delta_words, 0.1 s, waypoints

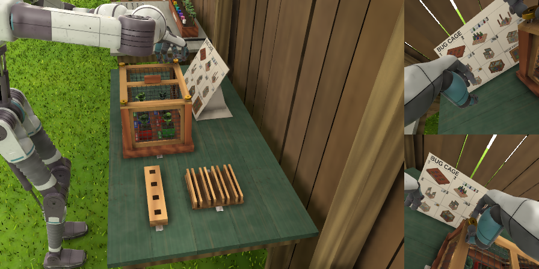R -101 684 1552, 2 100 4, 98 -3 19, 11, tips 24 35 133, 27 78 135, 9 55 82. L -164 764 1744, 1 100 0, -98 1 -20, 34, tips 21 -31 153, 34 -85 155, 9 -85 155. Base. Camera 939, 2 58 82, 100 -3 0

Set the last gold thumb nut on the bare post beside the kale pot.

R down 4 tipleft 1 close 4t500502499i501496499m500500501 L right 0 cw 1 open 1t500500500m500501499 B499500500
